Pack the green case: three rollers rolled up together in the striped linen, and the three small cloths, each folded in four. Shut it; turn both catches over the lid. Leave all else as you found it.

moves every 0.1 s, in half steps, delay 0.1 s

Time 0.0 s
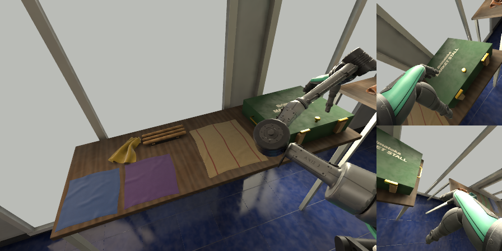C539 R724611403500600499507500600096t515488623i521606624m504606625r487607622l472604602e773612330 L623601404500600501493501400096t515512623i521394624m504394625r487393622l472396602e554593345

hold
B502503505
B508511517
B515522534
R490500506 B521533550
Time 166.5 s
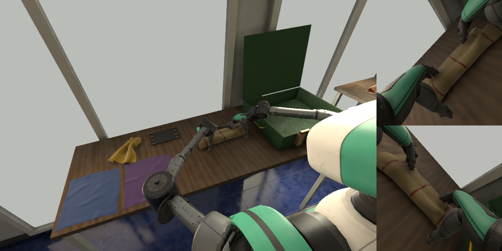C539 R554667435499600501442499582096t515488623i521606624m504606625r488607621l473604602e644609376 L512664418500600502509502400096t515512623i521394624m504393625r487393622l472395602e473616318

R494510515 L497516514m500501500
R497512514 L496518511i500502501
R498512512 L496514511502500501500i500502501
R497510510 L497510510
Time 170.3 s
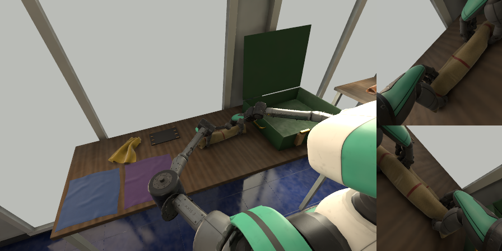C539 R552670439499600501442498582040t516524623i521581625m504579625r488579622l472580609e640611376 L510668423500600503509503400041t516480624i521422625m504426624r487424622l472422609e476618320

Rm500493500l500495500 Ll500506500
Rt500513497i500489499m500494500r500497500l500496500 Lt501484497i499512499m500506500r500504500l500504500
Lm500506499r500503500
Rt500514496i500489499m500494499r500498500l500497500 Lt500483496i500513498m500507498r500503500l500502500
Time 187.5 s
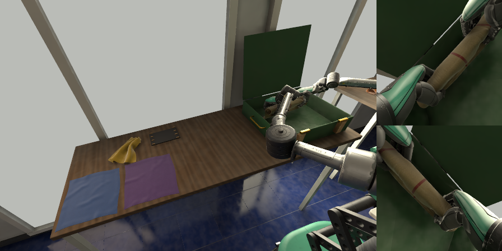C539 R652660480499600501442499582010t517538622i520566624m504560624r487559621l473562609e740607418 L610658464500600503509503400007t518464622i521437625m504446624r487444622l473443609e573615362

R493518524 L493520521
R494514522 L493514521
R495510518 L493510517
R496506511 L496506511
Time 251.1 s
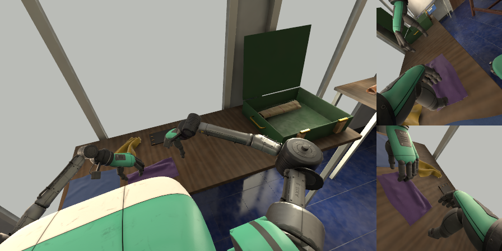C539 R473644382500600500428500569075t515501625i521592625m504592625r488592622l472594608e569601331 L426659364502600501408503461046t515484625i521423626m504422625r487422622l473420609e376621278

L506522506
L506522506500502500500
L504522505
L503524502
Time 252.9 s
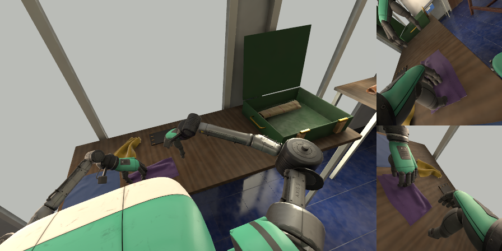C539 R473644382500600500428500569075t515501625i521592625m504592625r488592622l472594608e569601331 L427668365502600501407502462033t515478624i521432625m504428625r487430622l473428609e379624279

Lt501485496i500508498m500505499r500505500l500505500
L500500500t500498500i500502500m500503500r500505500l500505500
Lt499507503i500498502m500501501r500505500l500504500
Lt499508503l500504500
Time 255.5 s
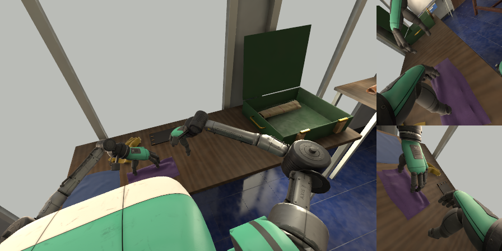C539 R480643384500600500426500567075t515501625i521592625m504592625r488592622l472594608e573601329 L440659373502600501408502460088t515505624i521402626m504401625r487401622l472401605e388619289

R506500501 L516496509
L510498506
hold
hold
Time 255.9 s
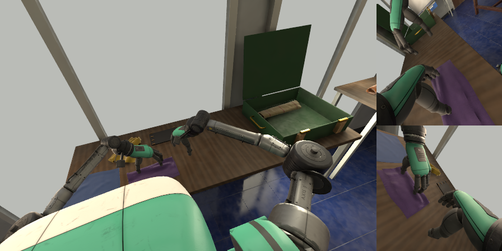C539 R481643385500600500425500566075t515501625i521592625m504592625r488592622l472594608e573601328 L443659375501600500409501460088t515505624i521402626m504401625r487401622l472401605e390619290

hold
L500506500
L500512500
R500498500 L501520498
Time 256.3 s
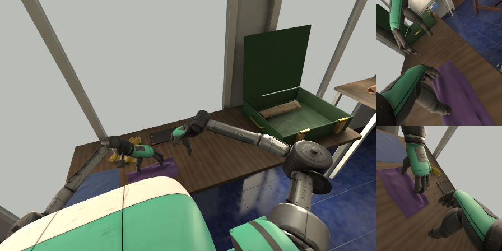C539 R481643385500600500425500566075t515501625i521592625m504592625r488592622l472594608e573601328 L443659375501600501409502460088t515505624i521402626m504401625r487401622l472401605e390619290

L501522498
L500526500
L500526500
L500524500
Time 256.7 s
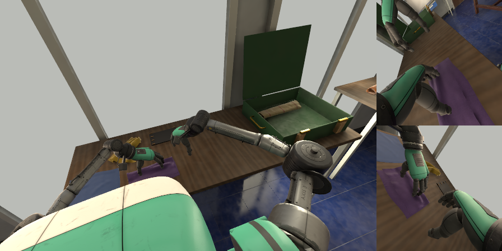C539 R481643385500600500425500566075t515501625i521592625m504592625r488592622l472594608e573601328 L443665375501600500409501459088t515505624i521402626m504401625r487401622l472401605e391622290

L501520498e499502497
L501514498
L498510499
hold
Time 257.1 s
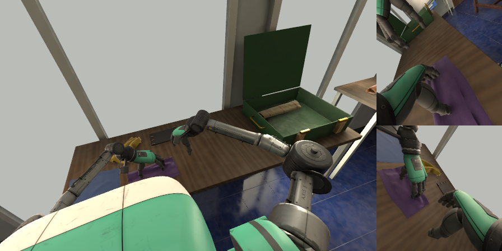C539 R481643385500600500425500566075t515501625i521592625m504592625r488592622l472594608e573601328 L443668375501600501409502460088t515505624i521402626m504401625r487401622l472401605e391622290

hold
Lm500501500
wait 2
Lt500494500i500504500m500506500r500504500l500503501
Ll500507503
Lt500494501i500504500m500506501r500504500
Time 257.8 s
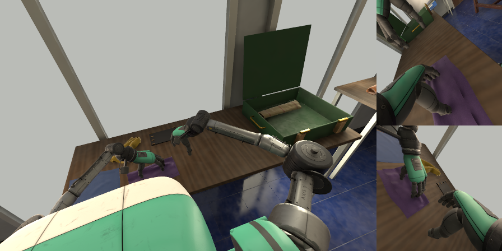C539 R481643385500600500425500566075t515501625i521592625m504592625r488592622l472594608e573601328 L443668375501600501409502460081t515502624i521406626m504405625r487404622l472404607e391622290

Lt500495501i500504500m500505501r500504500
Lt500485501i500506501r500506500l500503501
Lt501472499i500512501m500507500
R500500500 Lt502466496i500515500m500509499r500503500
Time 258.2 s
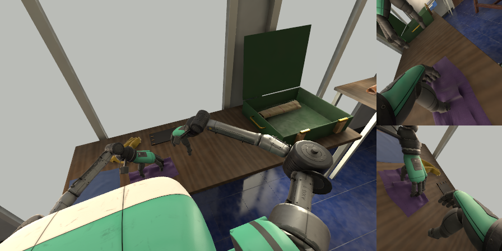C539 R481643385500600500425500566075t515501625i521592625m504592625r488592622l472594608e573601328 L443668375501600501409502459063t515489625i521413626m504410626r487410622l472409609e391622290

L500506500t502477496m500508499r500505500l500504501
Li500511498m500511499r500510500l500509501
Lt499500500i500509499m500511500r500514500l500514500
Lt499504501i500506499r500513500l500513500
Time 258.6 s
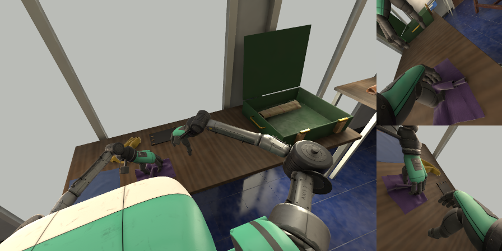C539 R481643385500600500425500566075t515501625i521592625m504592625r488592622l472594608e573601328 L443668375502600501409502460027t516467621i521427625m504423624r487421622l473420610e391622290

Lt499505502i500502500r500510500l500509500
Lt499505501m500503500r500507500l500506500
Lt500504501
Lt500503501
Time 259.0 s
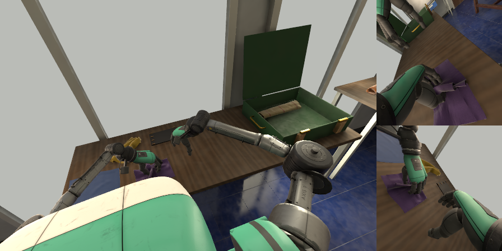C539 R481643385500600500425500566075t515501625i521592625m504592625r488592622l472594608e573601328 L443668375502600501409502460029t515472623i521429625m504427625r487431622l473429609e391622290

Lt500503501l500501500
Lt500501500r500501500
Lt500492499i500505500m500503500l500501500
Lt501483495i500510498m500506499
Lt502476492i500514497m500508498r500501500l500501500
Lt502481493i500512497m500508498r500503500l500503500
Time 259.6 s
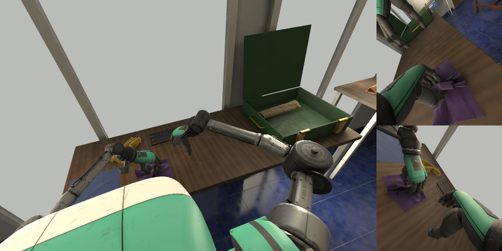C539 R481643385500600500425500566075t515501625i521592625m504592625r488592622l472594608e573601328 L443668375502600501409502460007t516458619i521438623m504434624r487433622l473431609e391622290

Li499508498m500506499r500504500l500504500
Lt501490497i499509498m500505500r500504500l500504500
Lt502490496i499510497m501505499r500504500l500504500
Lt502488495i500511497m501505499r500504500l500504500
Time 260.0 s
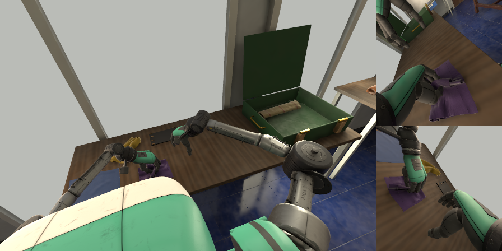C539 R481643385500600500425500566075t515501625i521592625m504592625r488592622l472594608e573601328 L443668375502600501409502460002t516455619i520438624m504438624r487438622l473436609e391622289

Lm500505499
Lt502487495i500511497m500505499
Li499512496m500506498r500502500l500502500
Lt502486494i499513496r500502500
Lm500506498r500502499
Lt502485493r500502499l500501500
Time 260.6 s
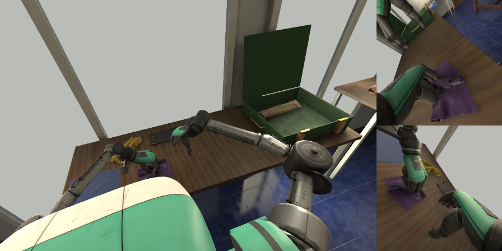C539 R481643385500600500425500566075t515501625i521592625m504592625r488592622l472594608e573601328 L443668375502600501409502460001t516455620i521439625m504439624r487441622l473440609e391622290

Lm500507498
Li500514495l500501500
Lr500502500
Lt502484493
Ll500501500
Lt502484493
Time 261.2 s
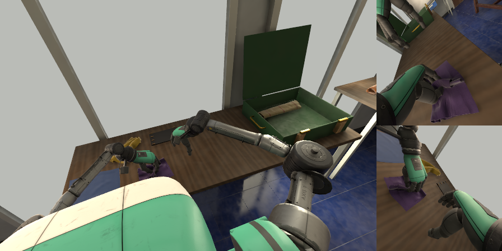C539 R481643385500600500425500566075t515501625i521592625m504592625r488592622l472594608e573601328 L443668375502600501409502460001t516456620i521439625m504440624r487443622l473441609e391622290

Lm501507498
R502500501 L500498500
R504498500 L500490500t502484493i499515495
R508498502 L500476500t502483492m500507497r500502500l499501500
R511496502 L500466500m500507497
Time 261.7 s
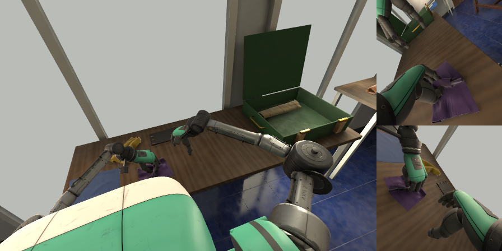C539 R481643385500600500425500566075t515501625i521592625m504592625r488592622l472594608e574601328 L443667375501600501409502460001t516455621i521439625m504440625r487443622l473442609e391622290

R511496502 L500458500m500508497l500501500
R512496500 L501460498
R511498502 L500458500i499515494
R512498502 L500460500t502482492l500501500
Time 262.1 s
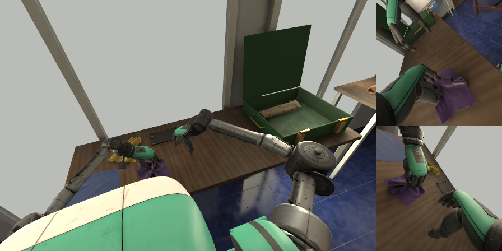C539 R483642385500600500425500566075t515501625i521592625m504592625r488592622l472594608e575601327 L443660375501600501409501460000t516455621i521439625m504441625r487445622l473443609e390619290

R512498502 L500460500500502500500r500501500
R512496502 L500460500
R511496502 L500460500500502500500i499516494
R511496502 L500462500
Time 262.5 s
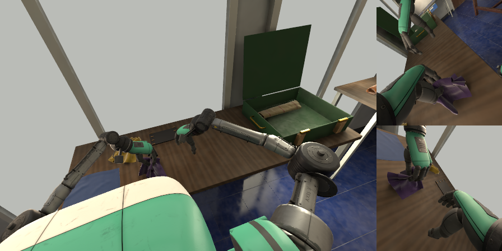C539 R486642386500600500425500566075t515501625i521592625m504592625r488592622l472594608e577601326 L443651375501600501408502460000t516455621i521439625m504441625r487445622l473444609e390615291

R512498500 L500460500500502500500t502482491r500501499
R512498500 L500460500m501508496e500476504
R511498502 L500464500500502500500
R511498502 L500468500
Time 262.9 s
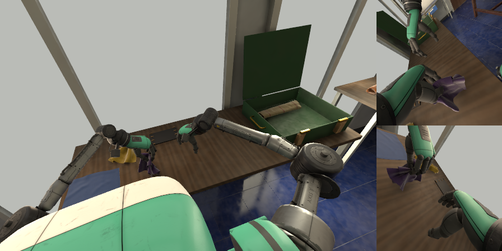C539 R488641386500600500425500566075t515501625i521592625m504592625r488592622l472594608e578601325 L443643375501600501408502461000t516455621i522439625m504441625r487446621l473444609e390611292

R508498502 L501476498
R504498500 L500482500500502500500
L500490500
hold
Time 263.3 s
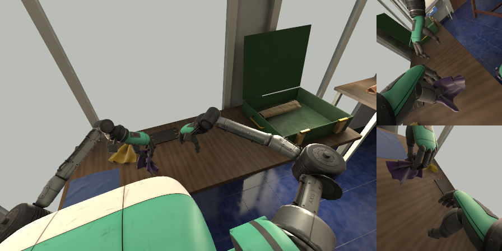C539 R489641386500600500425500566075t515501625i521592625m504592625r488592622l472594608e579601325 L443639375501600501407502462000t516455621i522439625m504441625r487446621l473444609e390609293

R500500500
hold
hold
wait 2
R504492498500502500500 L494490494499500502500
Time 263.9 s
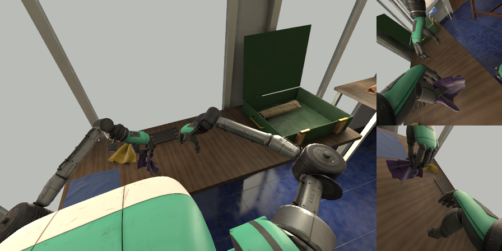C539 R489641386500600500425500566075t515501625i521592625m504592625r488592622l472594608e579601325 L443639375501600501407502463000t516455621i522439625m504441625r487446621l473444609e391609293

R508486498 L486478488498500503500
R513476498500506500500 L477464480497502505500
R515470497500506500500 L473456475498502508500
R518466497500508500500 L468450472497502510500
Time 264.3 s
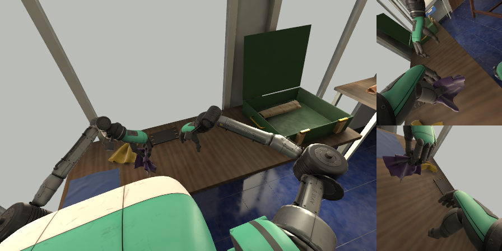C539 R491638386500600500427500569075t515501625i521592625m504592625r488592622l472594608e580600324 L440634373499600499407498463000t516455621i522439625m504441625r487446621l473444609e388607291

R518466497500508500500 L468450472497502510500
R518468497500508500500 L468450472495502509500
R518468497500506500500 L469452473495502509500
R516470496500506500500 L471454474495502509500e487468490
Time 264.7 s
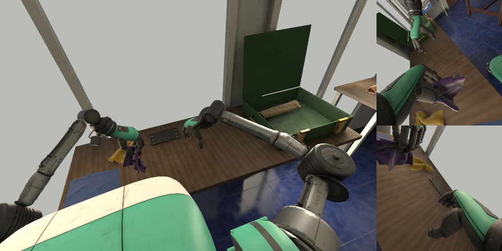C539 R494632386500600500430500572075t515501625i521592625m504592625r488592622l472594608e581599322 L434626368493600498407493464000t516455621i522439625m504441625r487446621l473444609e385603290

R514472496500506500500e506484494 L475460479496502507500
R511480497 L482470483497502505500
R508486498500504500500 L486478488498502503500
R503494499 L492488493
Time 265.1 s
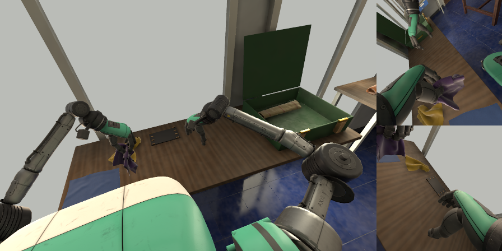C539 R497627385500600500433500574075t515501625i521592625m504592625r488592622l472594608e583596321 L428617363488599495407487466000t516455621i522439625m504441625r487446621l473444609e383597288

L497494498499500502500
R500498500 L500500500
hold
hold
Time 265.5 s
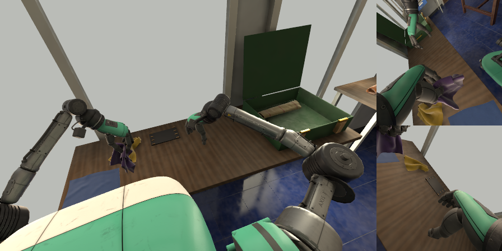C539 R498626385500600500434500575075t515501625i521592625m504592625r488592622l472594608e583596321 L427616362487599495407486466000t516455621i522439625m504441625r487446621l473444609e383597288

hold
hold
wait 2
B500499500
B500495500
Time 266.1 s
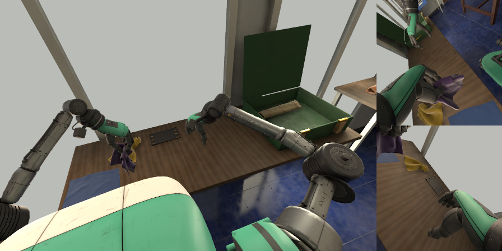C539 R498626385500600500434500575075t515501625i521592625m504592625r488592622l472594608e583596321 L427616362487599495407486466000t516455621i522439625m504441625r487446621l473444609e383597288

B501489500
B502484500
B502478500
B502473500
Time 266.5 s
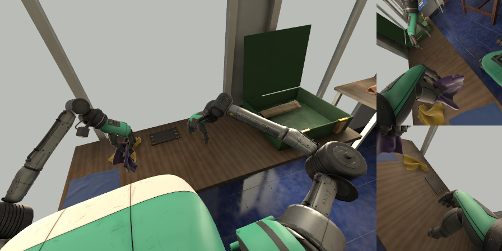C539 R502626387500600500434500575075t515501625i521592625m504592625r488592622l472594608e588596323 L431616364487599495407486466000t516455621i522439625m504441625r487446621l473444609e388597290

B502467500
B503463499
B503458499
B504454499
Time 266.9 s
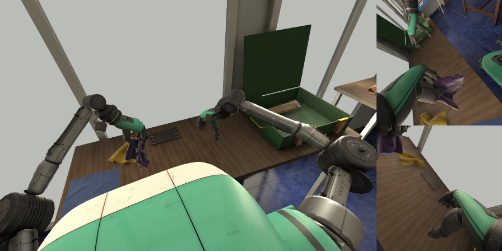C539 R512626391500600500434500575075t515501625i521592625m504592625r488592622l472594608e598596327 L442616369487599495407486466000t516455621i522439625m504441625r487446621l473444609e398597294

B504449500
B505445500
B505441500
B505438499
